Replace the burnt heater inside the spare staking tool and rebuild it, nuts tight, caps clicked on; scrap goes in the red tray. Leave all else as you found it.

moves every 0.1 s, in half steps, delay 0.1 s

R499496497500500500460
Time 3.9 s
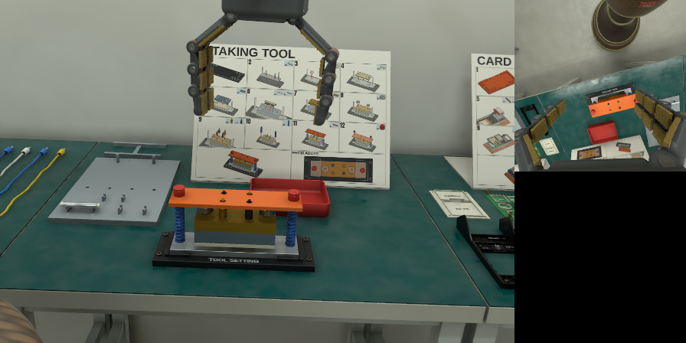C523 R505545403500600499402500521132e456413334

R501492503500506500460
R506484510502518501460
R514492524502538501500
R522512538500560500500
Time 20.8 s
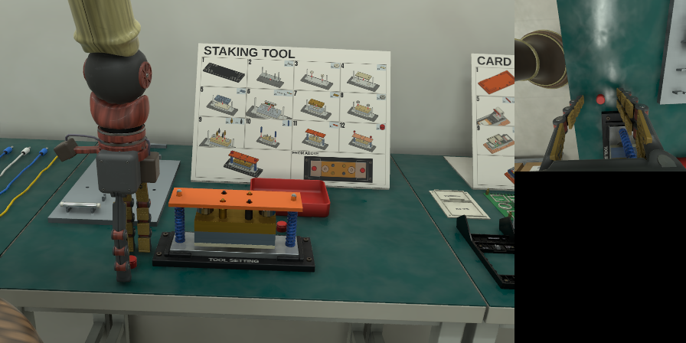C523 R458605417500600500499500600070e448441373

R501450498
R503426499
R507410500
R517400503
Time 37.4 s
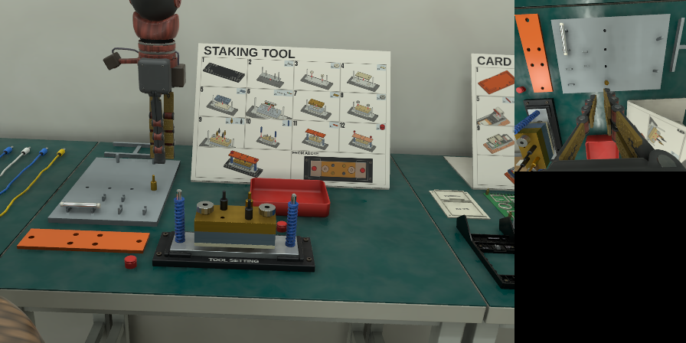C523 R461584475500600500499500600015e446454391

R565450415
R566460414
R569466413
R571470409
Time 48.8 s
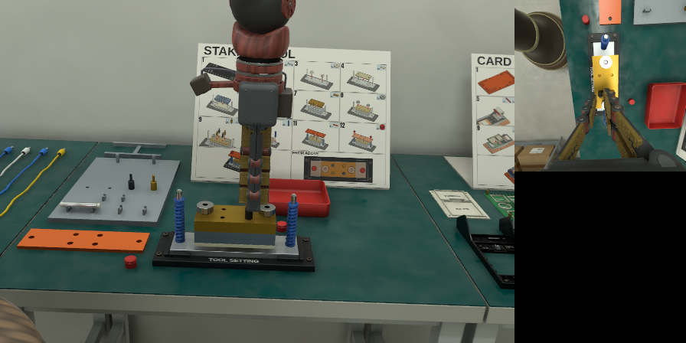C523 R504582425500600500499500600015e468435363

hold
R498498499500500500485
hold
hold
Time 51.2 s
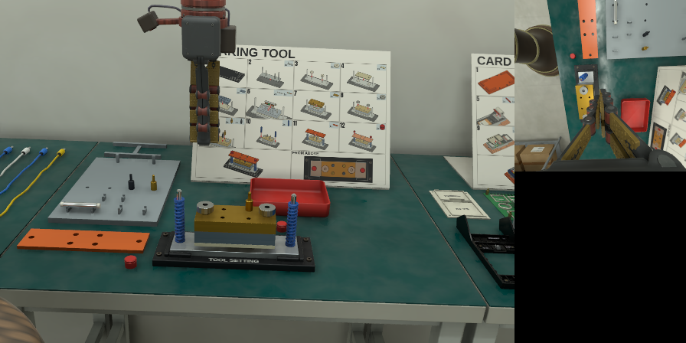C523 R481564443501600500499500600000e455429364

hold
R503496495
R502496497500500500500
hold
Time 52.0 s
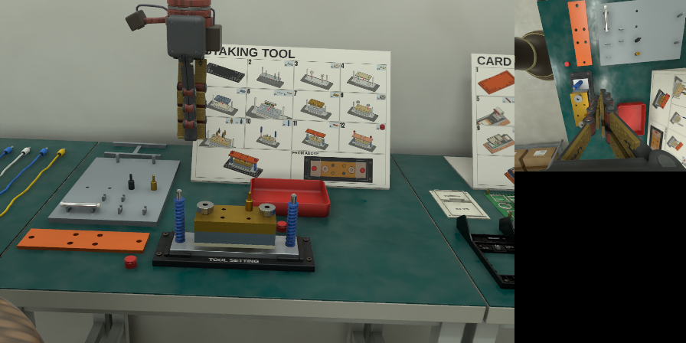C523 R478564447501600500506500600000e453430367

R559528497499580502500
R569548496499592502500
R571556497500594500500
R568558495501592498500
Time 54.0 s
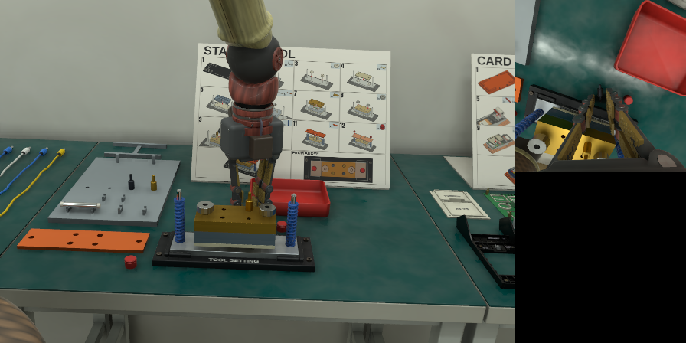C523 R502604446500600500591500541024e471456382

hold
hold
R498498499
R498498499500500500486
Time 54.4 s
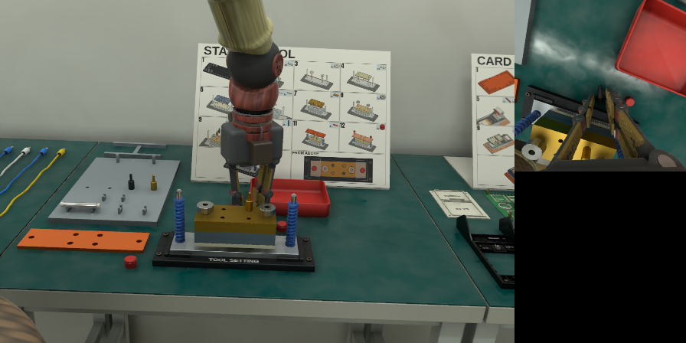C523 R502605446500600500591500541024e471457383

hold
hold
hold
hold
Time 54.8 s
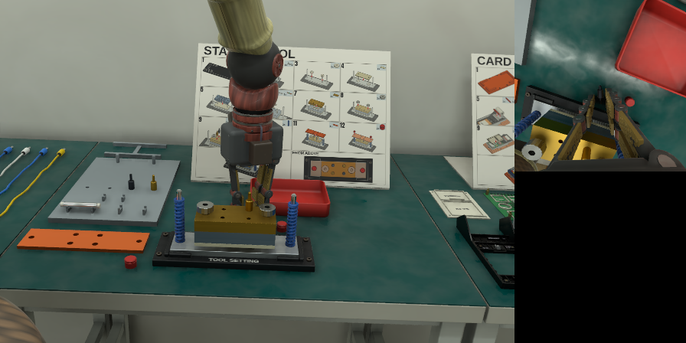C523 R502605446500600500591500541020e471457383

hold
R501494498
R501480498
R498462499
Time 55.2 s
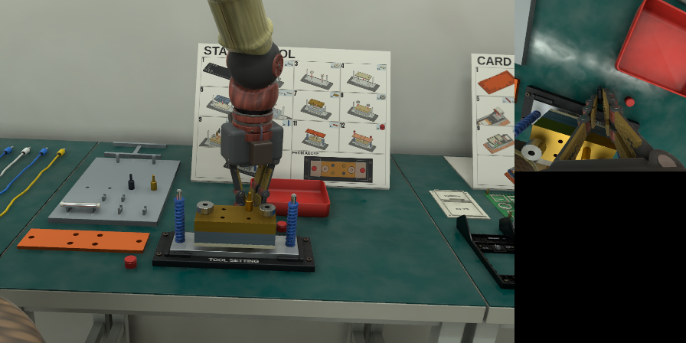C523 R502605446500600500591500541011e471457383

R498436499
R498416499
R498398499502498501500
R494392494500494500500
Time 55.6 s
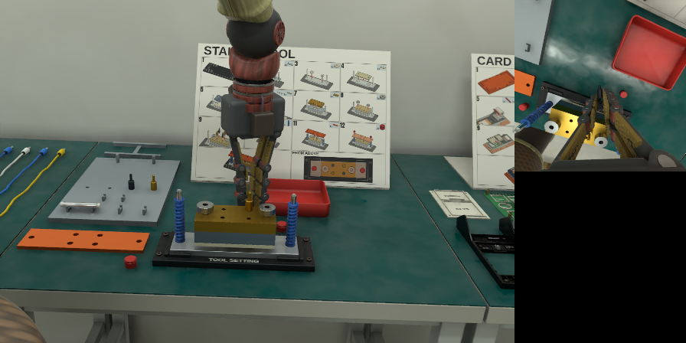C523 R502591446500600500591500541012e469450378

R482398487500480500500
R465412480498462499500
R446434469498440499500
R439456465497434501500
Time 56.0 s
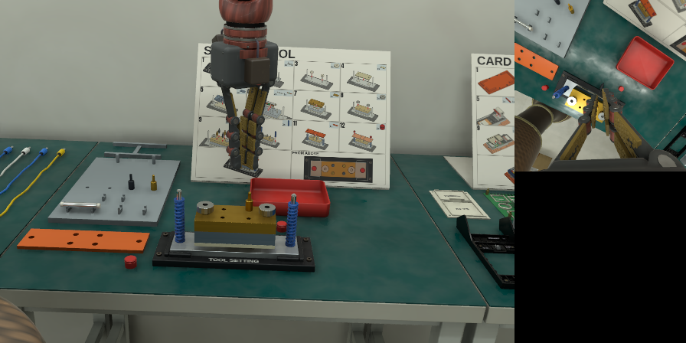C523 R497571443501600501581498559010e464436369

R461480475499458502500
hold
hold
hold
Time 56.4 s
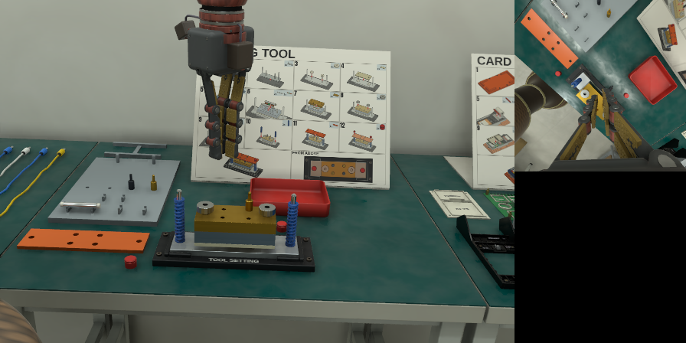C523 R490568439500600501563499577010e459431364

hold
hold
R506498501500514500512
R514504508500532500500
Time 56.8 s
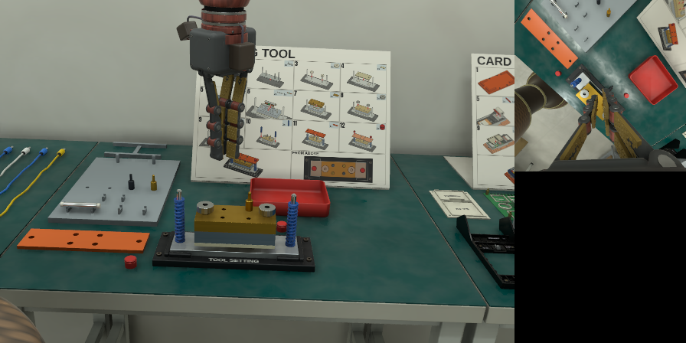C523 R490568439500600501564499576010e459431364

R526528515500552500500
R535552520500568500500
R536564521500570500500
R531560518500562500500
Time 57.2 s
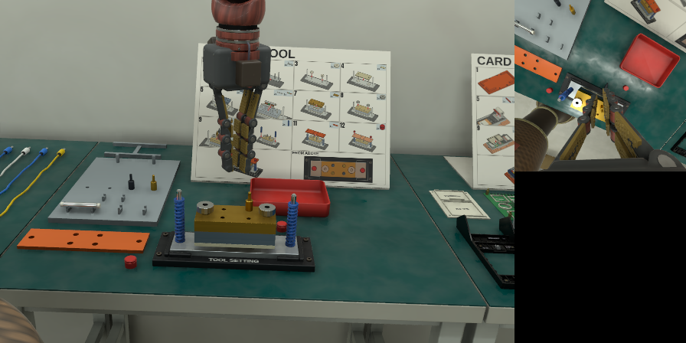C523 R496576443500600500590500544014e463436369

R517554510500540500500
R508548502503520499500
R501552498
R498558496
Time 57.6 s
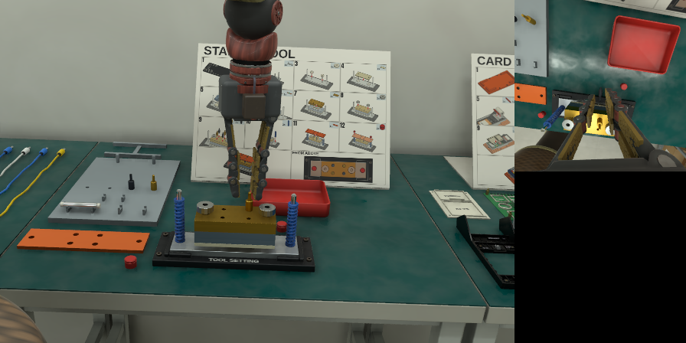C523 R500588446500600500598500520022e467445376

R498548499
R500530500
R498510499
hold
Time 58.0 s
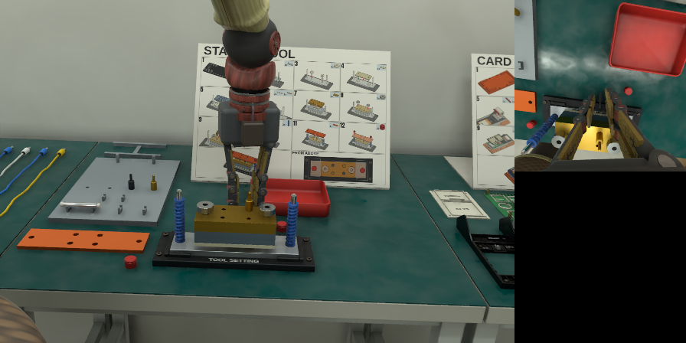C523 R500598446500600500598500520022e469451380

R499496497
hold
hold
hold
R500512500498510499500
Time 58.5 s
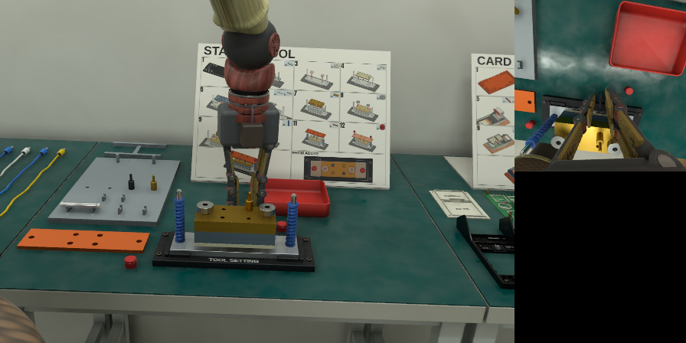C523 R500598445500600501598500520022e469452380

R502526501498520499500
R500534500
R500528500500506500500
R499516497
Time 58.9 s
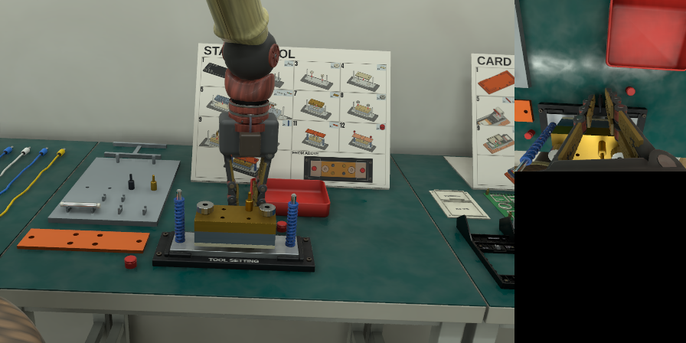C523 R500603446500600499599500511022e470455382

hold
hold
hold
hold
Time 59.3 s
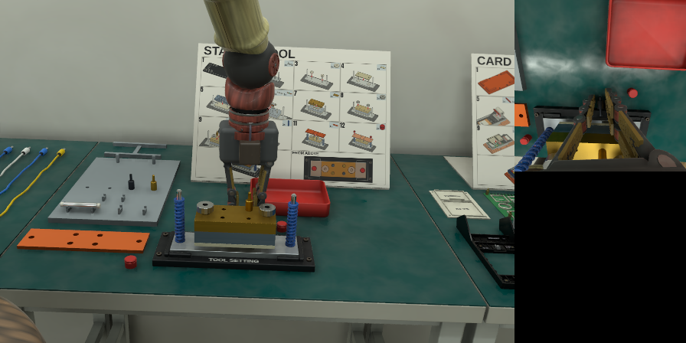C523 R500605446500600499599500510022e470457383

R498496499500500500487
hold
R499496497
hold
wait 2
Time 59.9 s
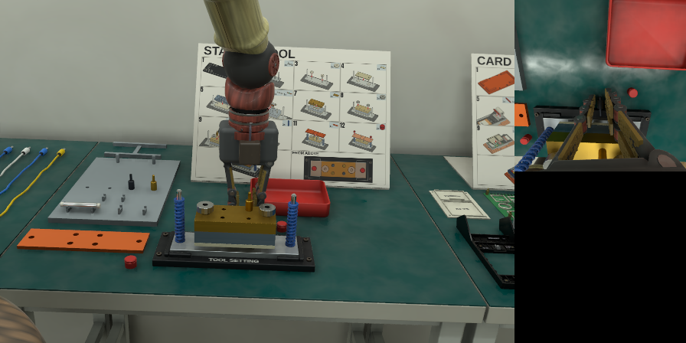C523 R500605446500600499599500510018e470457383

hold
hold
R499496502
R498494503502500501497
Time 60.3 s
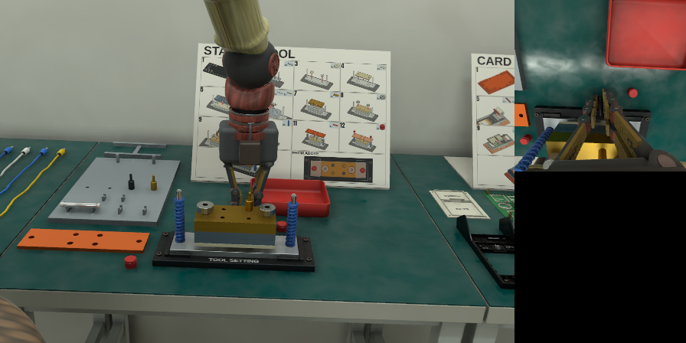C523 R500605446500600499599500510011e470457383

R497492510
R496494514500500500500
R496496519
R497498521
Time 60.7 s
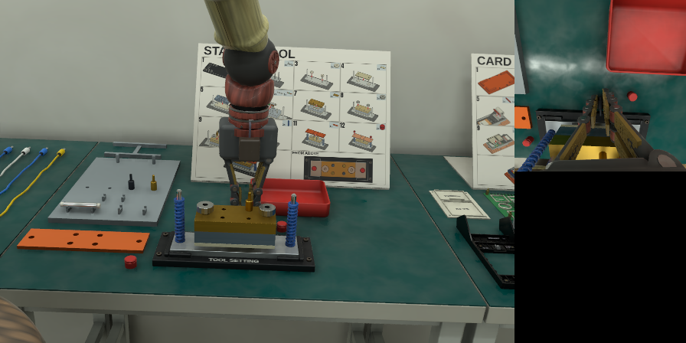C523 R500605448500600499599500510011e470458384

R500496521
R499500513
R498500508
hold
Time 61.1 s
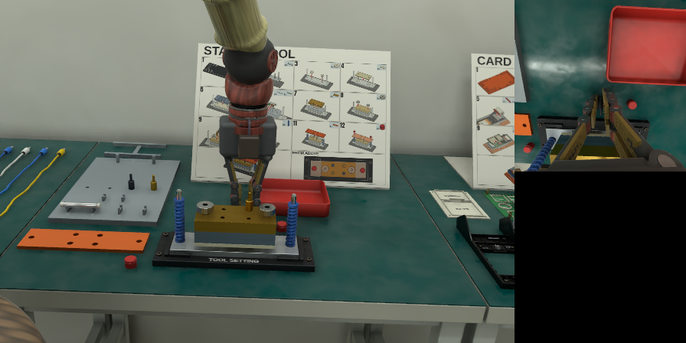C523 R500605452500600499599500510010e470460386

hold
hold
R499496497500500500508
hold
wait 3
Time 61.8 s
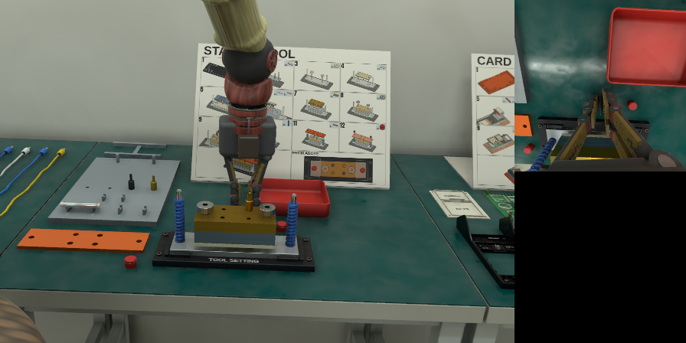C523 R500605453500600499599500510010e470460386

hold
hold
hold
R500496496
R500496488
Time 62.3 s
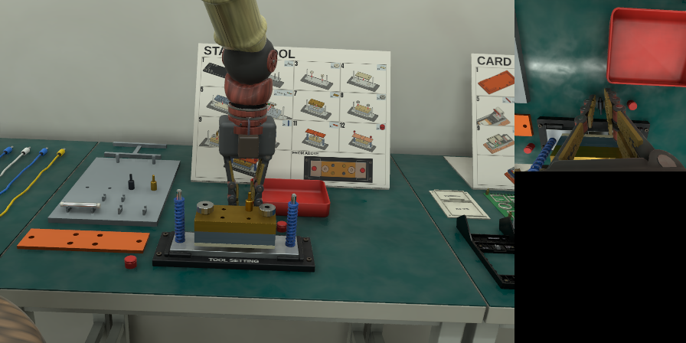C523 R500605453500600499599500510019e470460386

R502496480
R502496476
R502498476
R500500479
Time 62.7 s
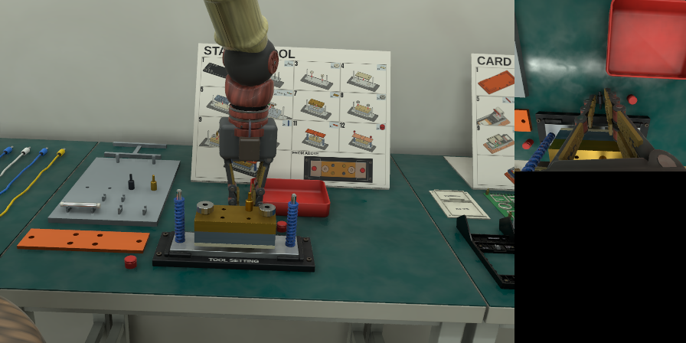C523 R500605449500600499599500510019e470458384

R500498488
hold
hold
R499498497500500500490
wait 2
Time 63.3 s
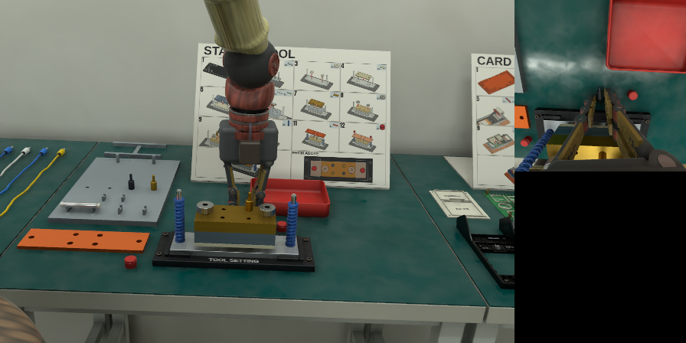C523 R500605447500600500599500510018e470458383

hold
hold
hold
hold
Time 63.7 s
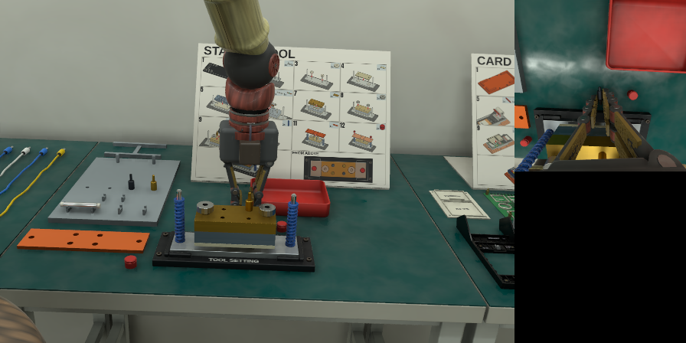C523 R500606447500600500599500510011e471458383

hold
R498494499
R498482499
R498466499
R499442497
R498422496500496500500
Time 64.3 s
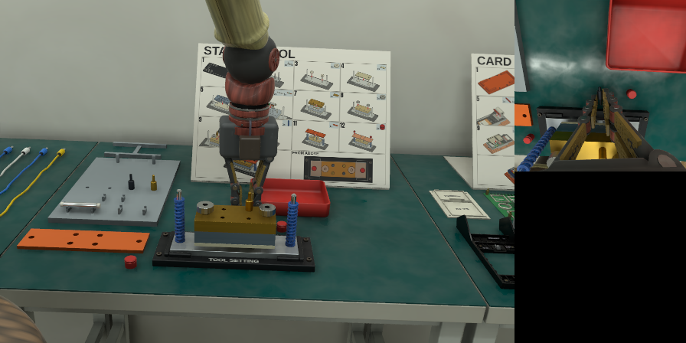C523 R500603447500600500599500510010e470456382

R492404493500488500500
R484394488500476500500
R470394480500454500500
R454406471500434500500
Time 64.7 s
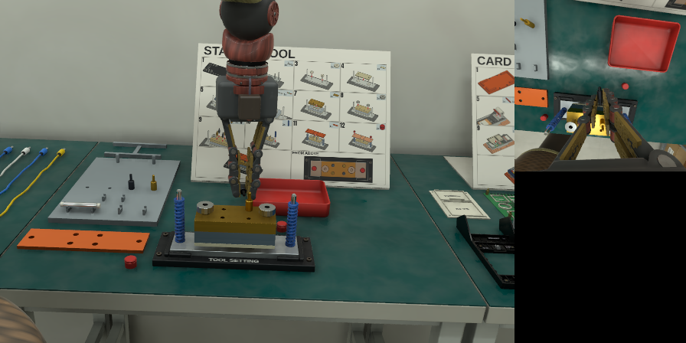C523 R499584446500600500598500519010e466443375

R445430463497418501500
R440454460497410501500
R436478458497406501500
R437496457499406502500
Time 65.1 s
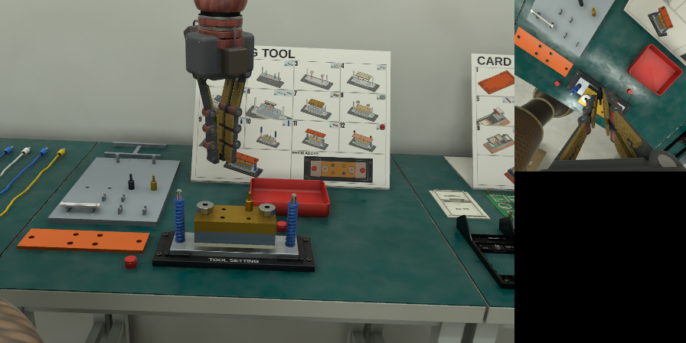C523 R488569439501600500573499569010e458431364

R441512459499410502500
R446522462499418502500
R460526472499440502500
R480524483499466502500
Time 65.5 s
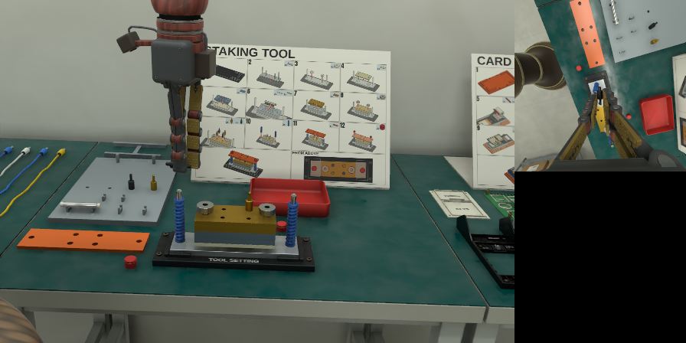C523 R475571431500600500515500599010e452428360

R493514492499486502500
hold
R501496498
hold
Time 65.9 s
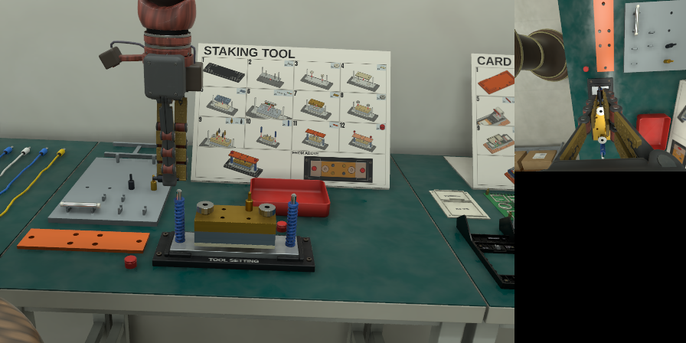C523 R472575429500600499499501600010e451428361

hold
hold
hold
R504496498
hold
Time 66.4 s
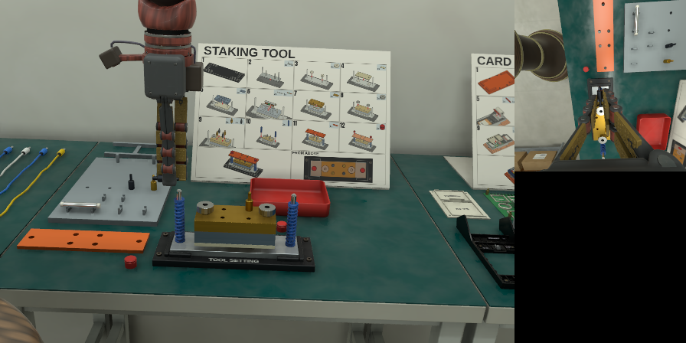C523 R472575429499600499499501600010e451429361

hold
hold
R499506497501500498500
R502514497
R502516497
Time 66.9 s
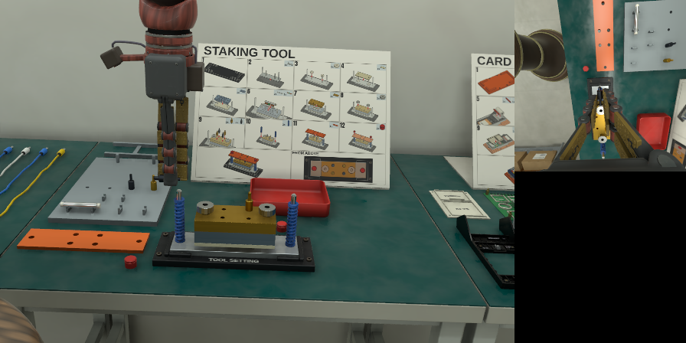C523 R472575429500600500499500600010e451429361

R503512499502498501500
R501508498
R502506497
R502508497
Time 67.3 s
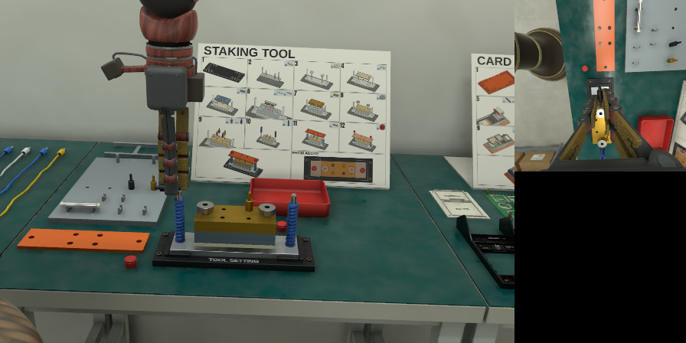C523 R473579429500600500498500600011e452430362

R502510497
R504510498
R504508498
hold
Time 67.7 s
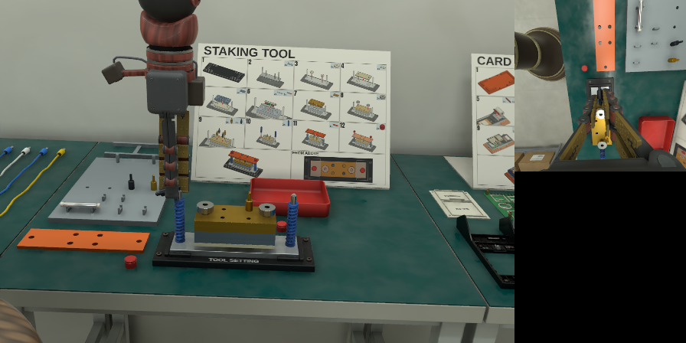C523 R473580429500600500498500600011e452431363

R502500497
R502490497
R502480497
R505472499
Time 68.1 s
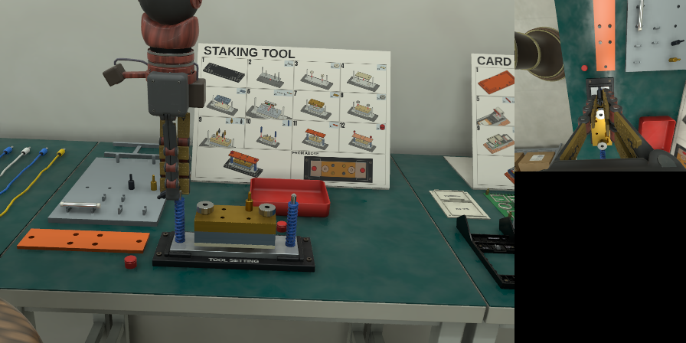C523 R473580429500600500498500600011e452431363

R511470497
R520474498
R529480498
R533490498
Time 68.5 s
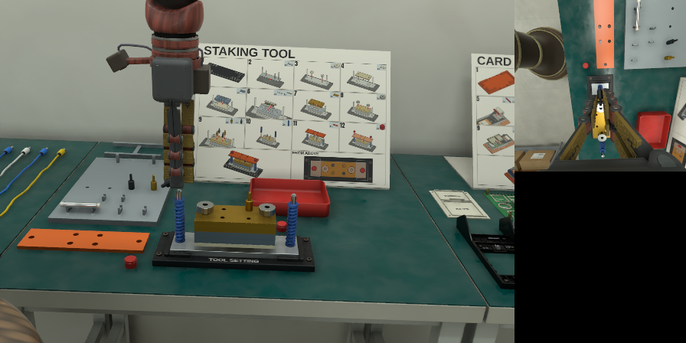C523 R475575428500600500498500600010e453429361

R533498498
R526506499
R519512499
R506514497
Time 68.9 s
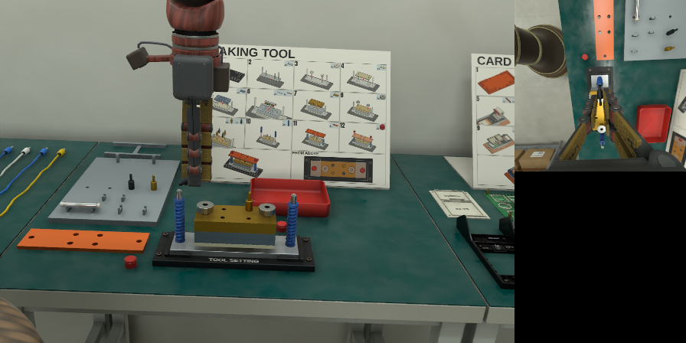C523 R482575429499600500498500600010e456430361

R499512497
R494506499
R492500498
R490494497
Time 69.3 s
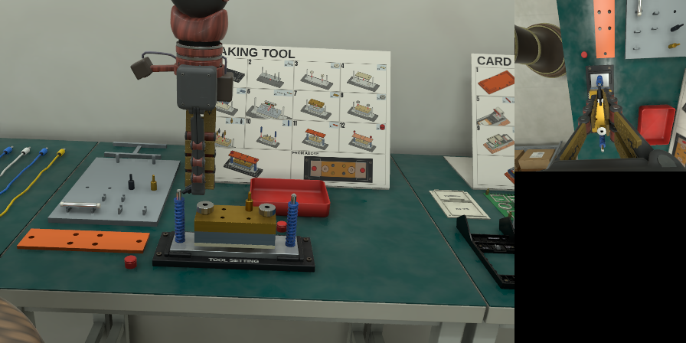C523 R483578429500600500498500600010e457431363

R488490497
R488488497
R486490496
R485492498
